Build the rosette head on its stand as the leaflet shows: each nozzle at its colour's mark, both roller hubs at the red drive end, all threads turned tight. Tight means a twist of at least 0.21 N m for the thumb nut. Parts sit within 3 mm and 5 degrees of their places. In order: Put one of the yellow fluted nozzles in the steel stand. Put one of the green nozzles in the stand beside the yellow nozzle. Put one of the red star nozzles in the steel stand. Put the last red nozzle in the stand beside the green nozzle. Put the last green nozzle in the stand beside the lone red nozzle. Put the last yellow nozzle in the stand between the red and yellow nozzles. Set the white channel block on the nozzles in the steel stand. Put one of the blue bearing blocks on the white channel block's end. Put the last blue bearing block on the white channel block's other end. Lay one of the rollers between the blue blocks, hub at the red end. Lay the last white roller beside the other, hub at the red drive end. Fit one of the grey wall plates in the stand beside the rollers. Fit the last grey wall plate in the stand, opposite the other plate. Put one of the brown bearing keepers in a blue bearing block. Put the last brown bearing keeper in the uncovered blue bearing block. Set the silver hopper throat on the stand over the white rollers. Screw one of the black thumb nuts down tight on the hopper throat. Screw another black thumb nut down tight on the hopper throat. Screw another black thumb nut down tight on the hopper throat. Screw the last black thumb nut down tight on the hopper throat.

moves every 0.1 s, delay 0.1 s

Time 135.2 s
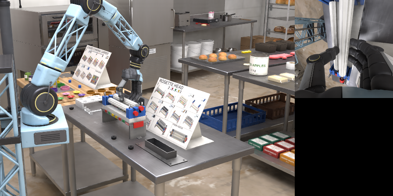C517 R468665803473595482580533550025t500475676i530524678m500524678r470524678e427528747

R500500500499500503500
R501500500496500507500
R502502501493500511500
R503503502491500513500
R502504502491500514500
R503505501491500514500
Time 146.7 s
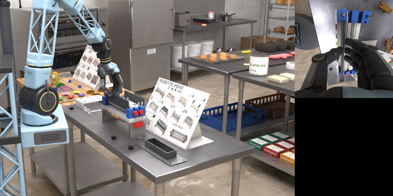C517 R450658804517598510583480552000t500487675i530510678m500510678r470511677e390512727

R501519500
R500512500t500519491i500490496m500488495r500490496
R500506499t500507498i500497499m500496499r500497499
Rt500499500i500501500m500501500r500501500
hold
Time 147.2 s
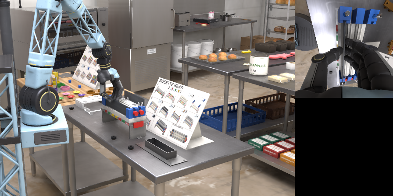C517 R450664804517598510583480552001t500487676i530511678m500511679r470512678e393513730

R500501499i500501500r500501500
Rt500499500m500501500
Rt500497500i500503500m500503500r500503500
Rt500495499i500505499m500505499r500504499
Rt500495499
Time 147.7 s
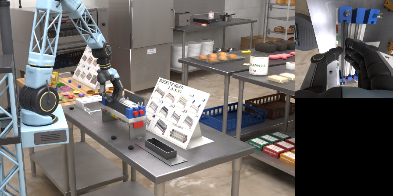C517 R450664804517598510583480552005t500484676i530513678m500513678r470514678e392513730

Rt500498500i500504500m500505500r500501500
Ri500501500
Ri500500501
hold
R500498500m500501501
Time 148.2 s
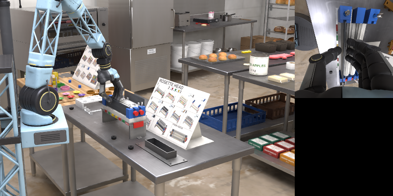C517 R450664804517598510583480552013t500481676i530516678m500518678r470516678e392513730

R500489500m500499501
R500478502t500498500i500503500m500501500r500502500
R501464507t500496500i500504500m500502500r500504500
R502459516
R505463533m500502500
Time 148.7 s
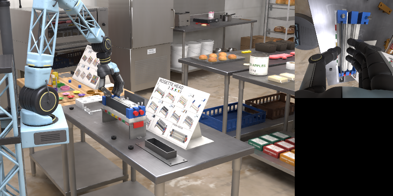C517 R450651807518598510583480551017t500479676i530519678m500520678r470519678e388511725

R507475549500500501500r500502500
R510490563
R511501569
R510509571
R510514571
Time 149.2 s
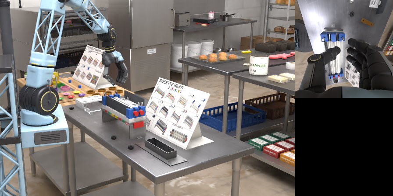C517 R455646836516598509584481551019t500478676i530520678m500520678r470521678e398517743

R510518570
R510521569501500500500
R509523568
R509524568501500500500
R510524566
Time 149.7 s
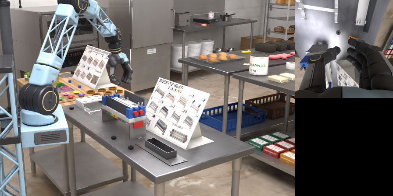C517 R460656871516598508584482551019t500477676i530520678m500520678r470521678e411533771

R510525564501499500500
R509525562e506545551
R509526561501500500500e500548551
R507525558
R508524553
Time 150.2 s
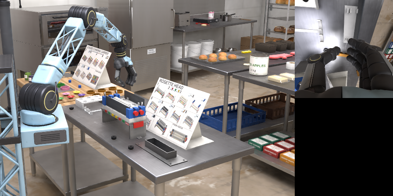C517 R465667899515599508584483552019t500477676i530520678m500520678r470521678e415552792

R508522549
R508521545
R507521542
R506519535
R504516526
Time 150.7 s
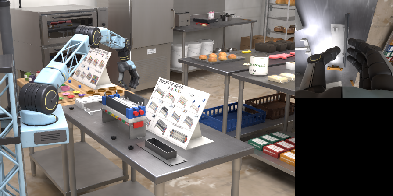C517 R469679924515599508584483552019t500477676i530520678m500520678r470521678e418585813

R502511515
R502504506501500500500
R501500501
hold
hold
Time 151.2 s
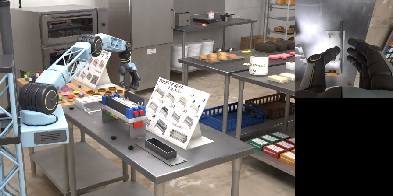C517 R469682928515599509584483552019t500477676i530520678m500520678r470521678e419592815

R500505499
R500511499500499500500
R501517499
R501519500500499500500
R501516500
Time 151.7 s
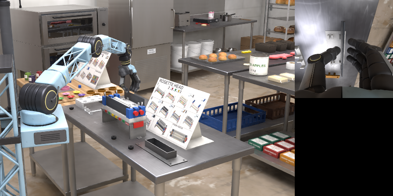C517 R470688928515599509583483552019t500477676i530520678m500520678r470521678e419594816

R500510500
R500504500
hold
R500500499
hold
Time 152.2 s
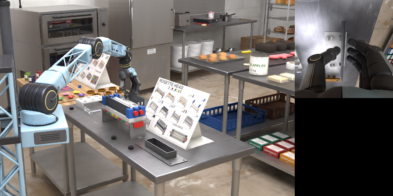C517 R470691928515599509583483553019t500477676i530520678m500520678r470521678e419595816

hold
Rt500503500i500497500m500496500r500497500
Rt500505500i500495500m500495500r500496500
Rm500495500r500496500
Rt500505500i500495500m500494500r500496500
Rt500505500i500495500m500494500r500496500
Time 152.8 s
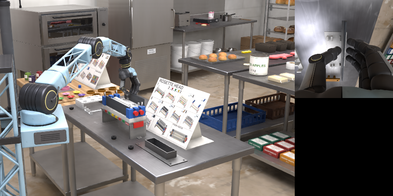C517 R470691928515599509583483553011t500481676i530516678m500516678r470517678e419595816

Rt500505500i500495500m500494500r500496500
Rt500505500i500495500m500494500r500496500
Rt500499500i500495500m500499499r500496500
Rt500499500i500499500r500496500
Rm500500499r500495500
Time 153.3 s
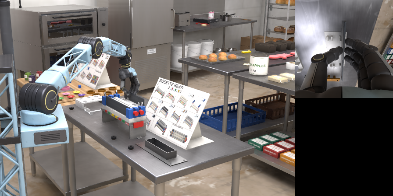C517 R470691928515599509583483553003t500484676i530511679m500511679r470512678e419595816

Rr500499500
Rt500511495i500493497m500495498r500496498
Rt500520491i500488495m500490496r500492496
Rt500527486i500485493m500486494r500487494
R500494500
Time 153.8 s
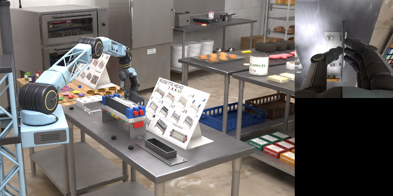C517 R470691928515599509583483553000t500486675i530509678m500510677r470510678e419595816

R500484500
R500471496501494500500i500486494r500487494
R501460489501485500500
R502456480500475500500
R502458472500469500500
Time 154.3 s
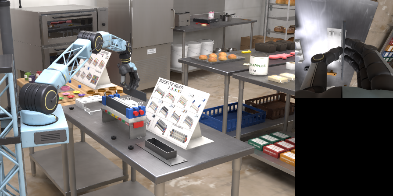C517 R470677924513598512572482567000t500486675i530509678m500510677r470510678e421582810

R502463466500465500500
R503466463500463500500
R504469463499461500500
R504473464499461500500
R504476465499461500500
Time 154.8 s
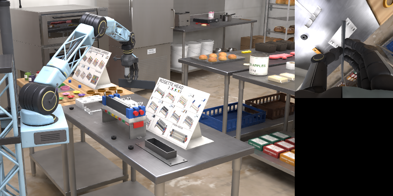C517 R471661907504598518517481597000t500486675i530509678m500510677r470510678e430560790

R504476465500461501500
R504478465499460501500
R505479465499460501500
R504480466499460501500
R504480466500460501500
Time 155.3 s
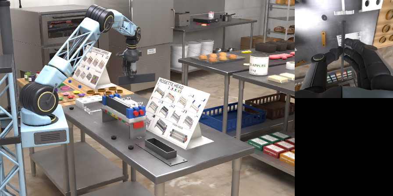C517 R472650890492598517451482585000t500486675i530509678m500510677r470510678e440551773

R504480466500460500500
R505481465499461500500t500524488
R504481465499461501500
R504482463499461501500
R504483462499460501500
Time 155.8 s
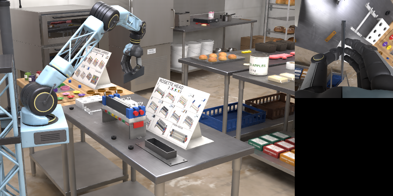C517 R473641874484598509411482541000t500486675i530509678m500510677r470510678e446548762

R504482461499461500500
R504482460499461500500
R504482457499462501500
R504482453499463501500e506491470
R505483448498465501500e503488465
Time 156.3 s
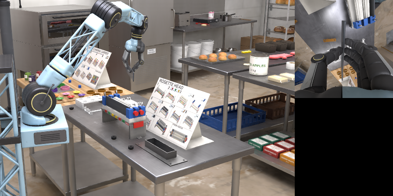C517 R475632851483598496406482470000t500486675i530509678m500510677r470510678e450542746

R505483443499472500500
R505484436499485500500
R505488432
R506496431
R506507435
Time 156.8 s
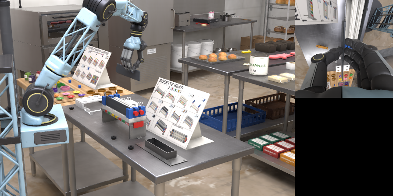C517 R476626819485599491417483447000t500486675i530509678m500510677r470510678e441530722

R505521441
R504534451
R504545466
R503546481499500501500
R501537492
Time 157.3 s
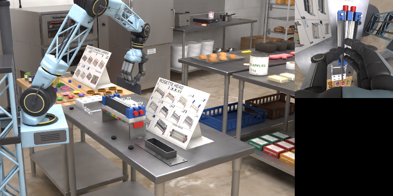C517 R478643798484598491417482447000t500486675i530509678m500510677r470510678e439527711

R500523497
R499510499
hold
Rt500523488m500487494r500486493
hold
hold
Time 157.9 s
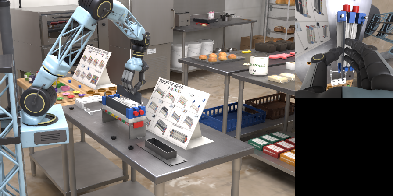C517 R478649797484598490417481447000t500486675i530509678m500510677r470510677e442529712

R500501500501501500500
R500503499502501499500
R500505499502501499500
R500506500
R499506500
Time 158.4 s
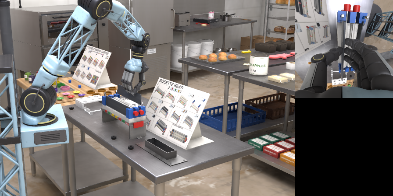C517 R478651797485599492416483448000t500486675i530509678m500509677r470510677e442529711

R500506500
R499505500
R500499500
R500498500
hold
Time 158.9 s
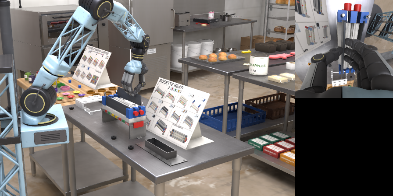C517 R478652797485599492416483448000t500486675i530509678m500509677r470510677e442529712

hold
hold
hold
hold
R500498500501500501500
R500496500501500502500
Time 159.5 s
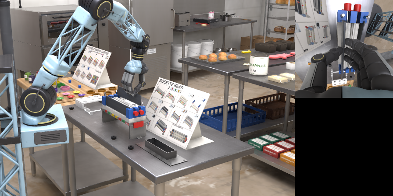C517 R478652797485599492416483448000t500486675i530509678m500509677r470510677e442529711

R501496499501500502500
R501500499
R500504500500500501500
R500506500
R500506500
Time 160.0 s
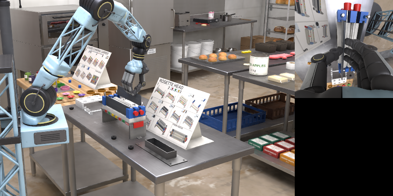C517 R478652797483598493417481448000t500486675i530509677m500509677r470510677e444530711

R500499500
hold
hold
hold
hold
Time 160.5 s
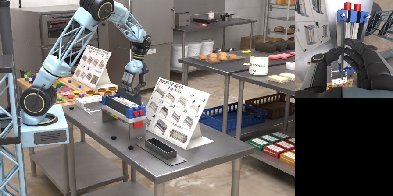C517 R478652797483598493417481448000t500486675i530509678m500509677r470510677e443530711

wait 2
R501498500501500500500
R502497501501500499500
R502500501501500499500
R501504500
R500506500
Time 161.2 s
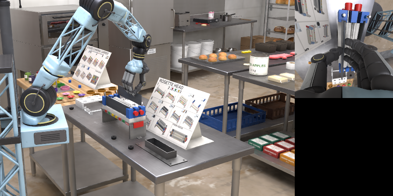C517 R479652797483598494417483448000t500486675i530509678m500509677r470510677e443530710

R500504499
hold
hold
R500500500
hold
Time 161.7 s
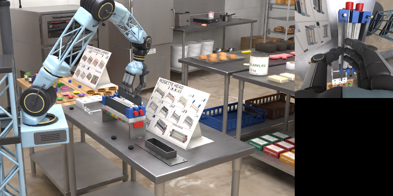C517 R479653797483598494417483448000t500486675i530509678m500509677r470509677e444530710

hold
R498498499499499499500
R497495499499499498500
R497494499499499497500
R497494498499500497500
R497494498499500497500
hold
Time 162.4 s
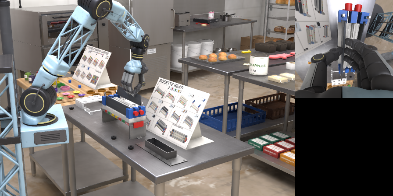C517 R477651796487599493417485447000t500486675i530509678m500509677r470509677e440528711

R499501500500499499500
R500505500
R500506500
R499505500
R500499500
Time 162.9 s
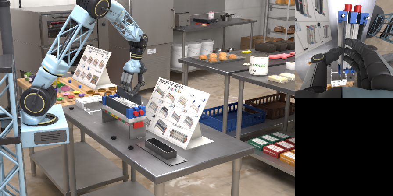C517 R477652796488599493417486446000t500486675i530509678m500509677r470509677e440528711

R500499500
hold
hold
hold
hold
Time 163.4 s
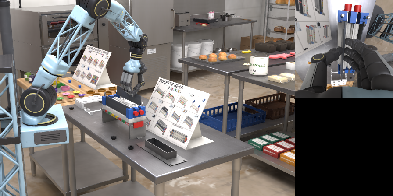C517 R477652796488599493417486446000t500486675i530509678m500509677r470509677e440528711

R501499500
R503497500500500501500
R504497499499500502500
R503500499
R501504500
R500505501
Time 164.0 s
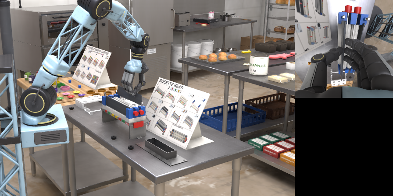C517 R478652796486599492417484446000t500486675i530509678m500509677r470509677e441529711

R500505500
R500505499
R500499500
R501498499
Rt500523489i500485493m500486494r500488495
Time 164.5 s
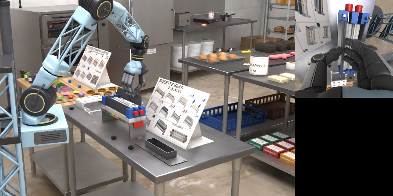C517 R478653797487599492417484446000t500486675i530509678m500509677r470509677e442529711

hold
hold
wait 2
R500498500501500501500
R499497502
R498497503501500502500
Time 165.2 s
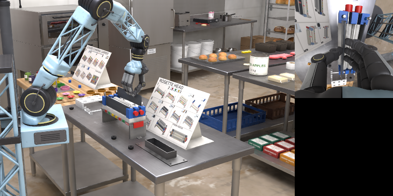C517 R478652797486599492417484447000t500486675i530509678m500509677r470510677e442529711

R497500503
R499503501
R500505500
R500505500
hold
